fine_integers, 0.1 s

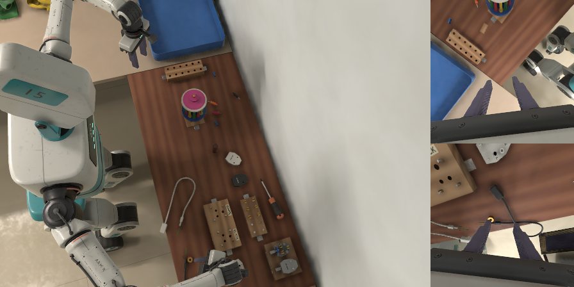R 402 -445 69, -35 14 -93, -36 -93 0, 55. L 318 341 231, 0 0 -100, -59 -80 0, 51. Base. Camera 366 -513 1514, 12 34 -93, 98 -19 6
40208,-44523,6871,-29615,5594,5800,5538,31810,34110,23133,29831,-9833,-36,5085,0,0,0

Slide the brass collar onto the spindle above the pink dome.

41010,-42311,7670,-29615,5594,5799,4538,31843,34125,23090,29825,-9829,-38,5085,2,5,2
